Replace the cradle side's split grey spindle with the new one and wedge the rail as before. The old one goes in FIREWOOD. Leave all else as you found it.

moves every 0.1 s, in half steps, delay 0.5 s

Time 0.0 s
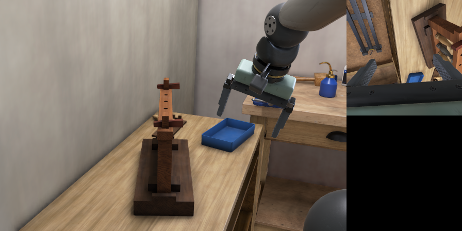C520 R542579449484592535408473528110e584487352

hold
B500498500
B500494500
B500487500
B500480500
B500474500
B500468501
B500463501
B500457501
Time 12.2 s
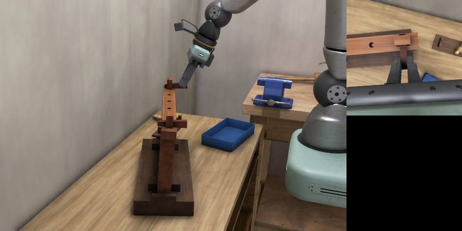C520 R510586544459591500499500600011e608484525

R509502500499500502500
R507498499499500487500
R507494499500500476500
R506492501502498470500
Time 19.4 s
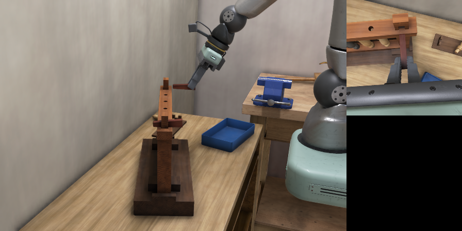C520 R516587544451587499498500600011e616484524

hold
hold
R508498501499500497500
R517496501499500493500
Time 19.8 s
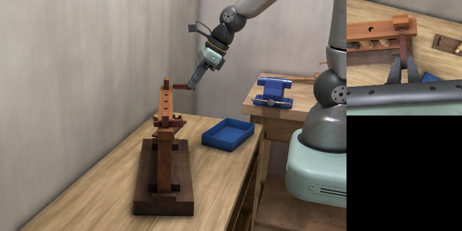C520 R516587544451587499498500600011e616484524

R522496501501502494500
R517496501501502494500
R511498500500500496500
hold
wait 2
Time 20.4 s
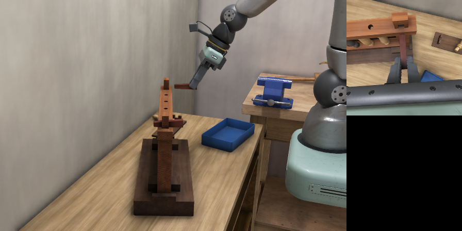C520 R519586545453588499498500600011e619484524

R500504500
R500512500e502512501
R500524500e502526501
R500536500e502536501
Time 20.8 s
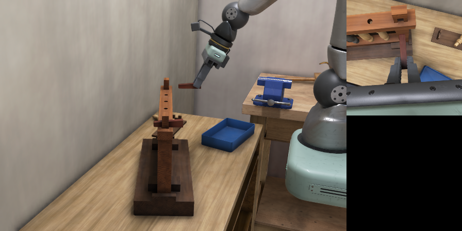C520 R521586545455589499499500600011e619484524

R500544500e497540501
R500552500e493542501
R500550500e496542500
R500544500e500542500
R502540501e503542499
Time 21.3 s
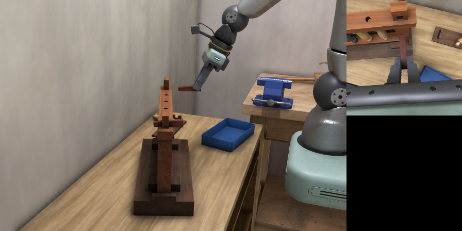C520 R521590545455589499499500600011e619489524

R500540500e503542499
R500540500e500542500
R500540500e500540500
R500540500e500540500
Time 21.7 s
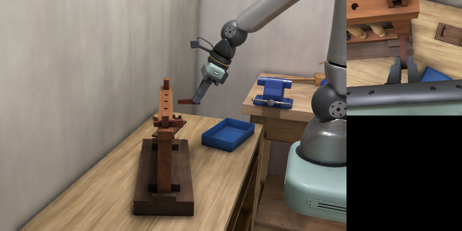C520 R521601545455589499499500600011e618498524

R500542500e500540500
R500540500e500540500
R500538500e502540501
R500538500e503540499
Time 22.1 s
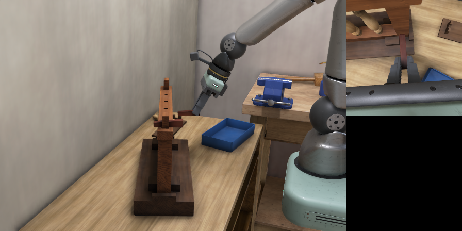C520 R521610545455589499499500600011e618507524

R500536500e504540500
R500528500e509540500
R500516500e507526499
R500504500
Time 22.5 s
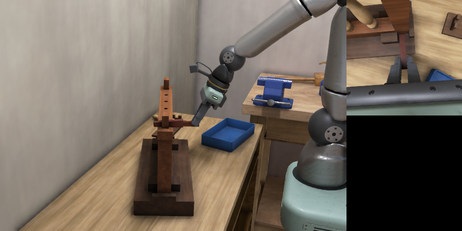C520 R521619545455589499499500600011e618516524

hold
hold
hold
hold
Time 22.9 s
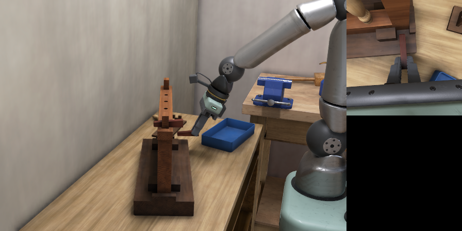C520 R521626545455589499499500600011e619524524

R488510501
R477518503499498502500
R479526502
R489526500
R496518500
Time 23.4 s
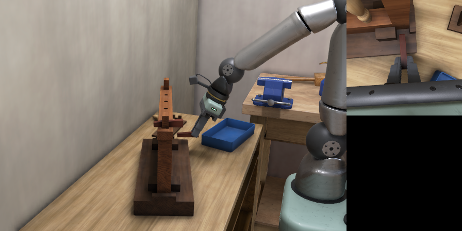C520 R521626545455589499499500600011e619524524

R500506500502500501519
hold
hold
hold
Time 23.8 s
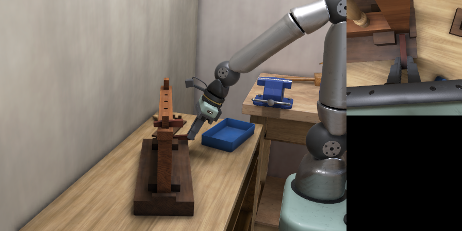C520 R517630545455589499498500600011e612524525

hold
hold
R509484500
R517464497
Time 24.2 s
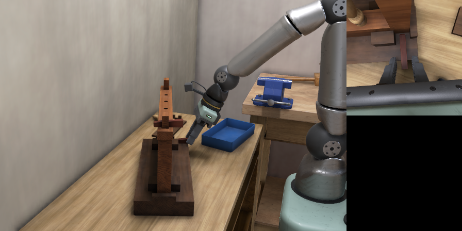C520 R517632545454589499498500600030e612524525

R515450476
R504446451
R497444433
R491444422
R489440416
R489440416497500501500
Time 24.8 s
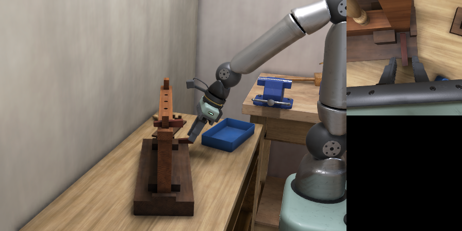C520 R519626544454589499498500600030e620524524

R489440416
R487440416500500500500
R487440416
R488440418
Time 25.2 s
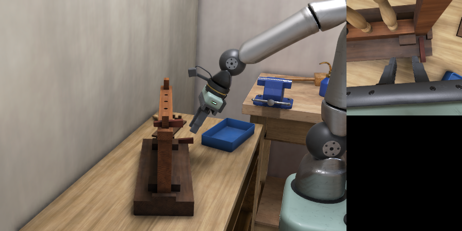C520 R518614529454589500498499600030e628524521

R488440418
R489440416
R488442414499500502500
R488446414
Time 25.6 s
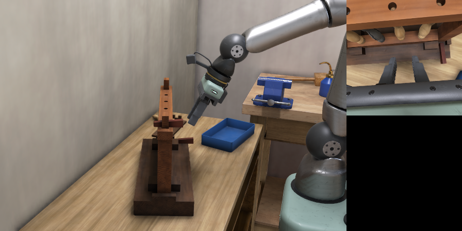C520 R515600510454589500498500600030e629525519

R487456411
R487468411
R488488423
R493506442
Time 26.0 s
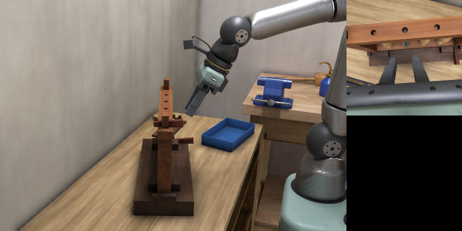C520 R513587492454589499498500600030e625524518

R496510470
hold
R500500500
hold
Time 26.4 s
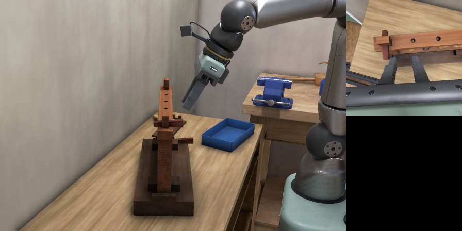C520 R510578473453589499498500600030e615524517

R500502500
R494510499
R487520501
R487524501
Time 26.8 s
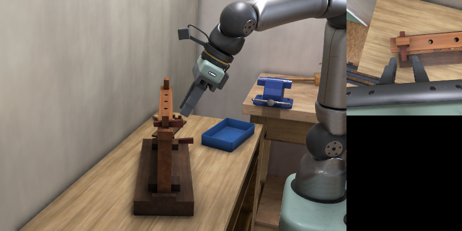C520 R510579467453588499498500600030e612524517

R487522501
R489522500
R489520500
hold
hold
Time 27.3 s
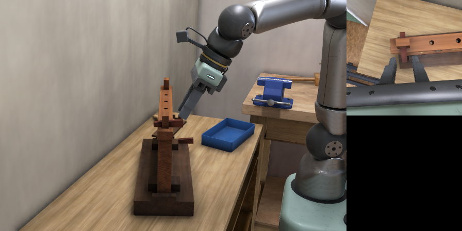C520 R508582467453588499498500600030e610524517

R500500500500500500470
hold
hold
hold
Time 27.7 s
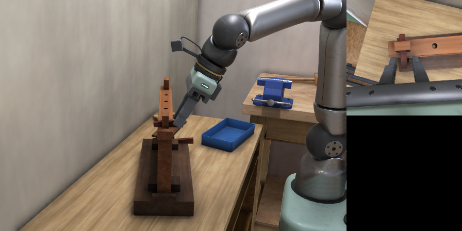C520 R505587467453588499498500600030e608524517

hold
hold
R508500501499500506500
R517500501500500511500
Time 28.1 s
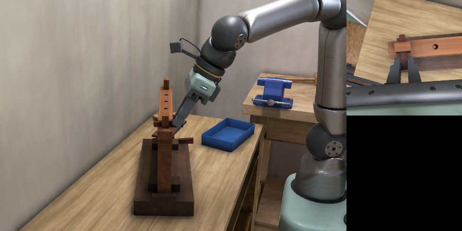C520 R505587467453589499498500600011e607524517

R519500502
R517500501501502503500
hold
R511500500
hold
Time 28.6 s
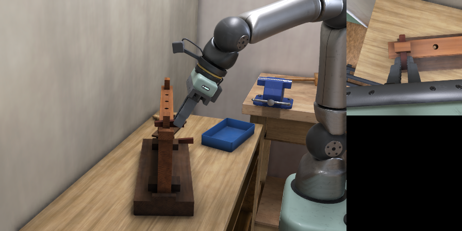C520 R507587467450586499498500600011e611524517

hold
R506498501500500491500
R508496501500500485500
hold
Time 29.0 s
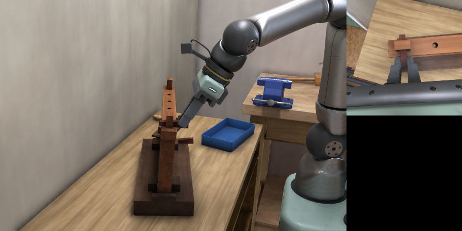C520 R508587467448585499498500600011e614524517

R508498501
R509502500500500511500
R509506500499500526500
R511504500499500522500
R511502500500502504500
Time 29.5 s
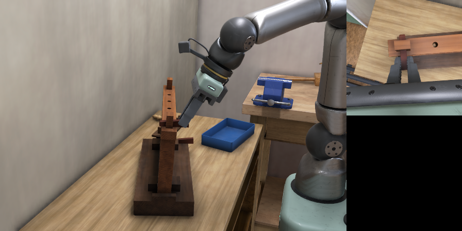C520 R509587467453588499498500600011e611524517

R510496502502502481500
R511492500502500466500
R509492500501500472500
R506496501500500491500
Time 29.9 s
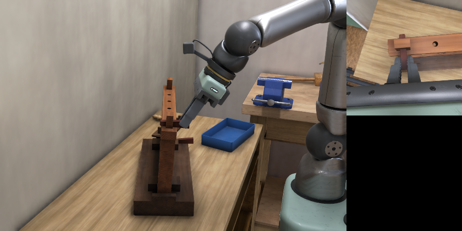C520 R509587467442582498498500600011e618524517

R506504501499500517500
R508510501500502535500
R509508500500502529500
R508504501500500509500
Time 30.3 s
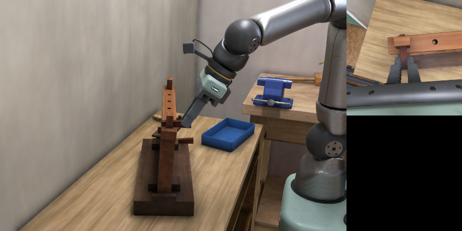C520 R510586467454589499498500600011e612524517

R508498501500500489500
R509494500501500478500
R506496501501500483500
hold
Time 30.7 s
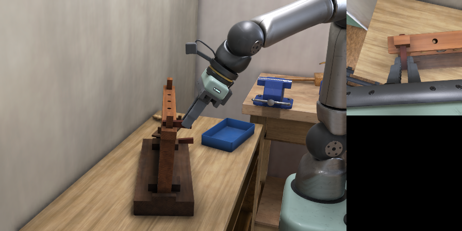C520 R511588467441581499498500600011e620524517

hold
R504494500499500487500
R506490501500500476500
R506492501502500481500
